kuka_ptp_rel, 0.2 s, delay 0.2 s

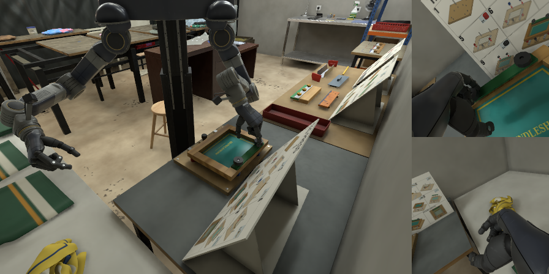R joints 81 53 -76 78 108 -62 -3, 512 -301 141, 0 82 -57, 100 0 0, 25, tips 15 19 124, 15 74 125, 7 44 74, -10 40 66, -22 39 60. L joints 83 27 -98 126 -7 -105 62, 384 277 84, 0 0 -100, -71 -71 0, 46, tips 15 -8 124, 16 -94 125, 6 -43 75, -10 -40 66, -21 -39 59. Torso joints 620. Base. Camera 1029 70 561, -82 6 -58, 8 100 -1

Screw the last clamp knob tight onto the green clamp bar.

R: PTP_REL {A1 -0.26, A2 0.05, A3 0.03, A4 -0.22, A5 -0.01, A6 0.08, A7 0.01}
R: GRIP(24.6)
L: PTP_REL {A1 -3.98, A2 0.94, A3 6.92, A4 -3.11, A5 2.29, A6 1.64, A7 -2.00}
L: GRIP(38.3)
L: SET_index({index_x 0.0, index_y -1.1, index_z -0.1})
SET_base({forward -0.2, left -0.3, turn_left 0.03})
